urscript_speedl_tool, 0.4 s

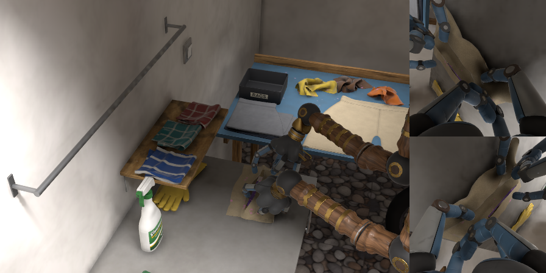R 230 1258 1457, -47 85 -24, -87 -40 29, 63, tips 0 -23 164, -26 0 109, 0 60 179, 16 0 140. L 193 1273 1335, -19 81 55, 86 41 -30, 63, tips 0 23 169, -27 0 110, 0 -60 179, 15 0 140. Base. Camera 2206, -1 59 81, 100 1 0

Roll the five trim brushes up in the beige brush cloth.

speedl(in_tool([0.001, 0.002, 0.000, 0.00, 0.00, 0.00]), a=5) # right
rq_move(170) # right
set_thumb([0.000, 0.000, 0.000]) # right
set_index([0.000, 0.000, 0.000]) # right
set_middle([0.000, 0.000, 0.000]) # right
set_ring([0.000, 0.000, 0.000]) # right
speedl(in_tool([0.000, 0.000, 0.002, 0.00, 0.00, 0.00]), a=5) # left
rq_move(172) # left
set_thumb([0.000, 0.001, 0.003]) # left
set_index([0.000, 0.000, 0.000]) # left
set_middle([0.000, 0.000, 0.000]) # left
set_ring([0.000, 0.000, 0.000]) # left
set_base([0.000, 0.000, 0.000])
